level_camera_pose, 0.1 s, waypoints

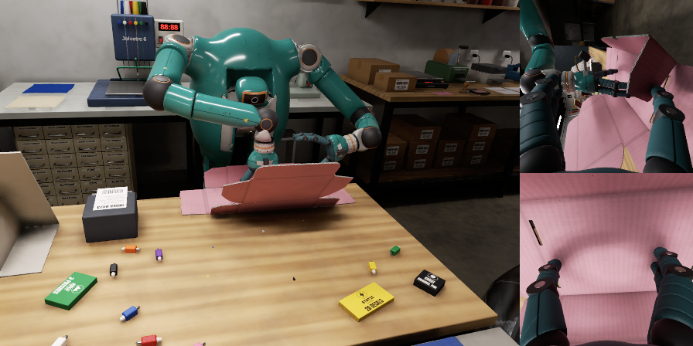R 34 548 1013, 1 100 -1, 98 0 21, 126, tips 0 -75 145, 12 74 146, -12 74 146. L 159 453 1088, -94 27 -23, 26 96 5, 126, tips 0 76 146, 12 -74 147, -12 -74 147. Base. Camera 564, 2 43 90, 100 -5 0
R509637503501600499598500521126t500500500i500500500m500500500 L540613522406527477526596505126t500500500i500500500m500500500 B500500500

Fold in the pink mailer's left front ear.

R508640503500600500598500522118t500512504i500493502m500496501 L550614520406527477526596505126t500499500
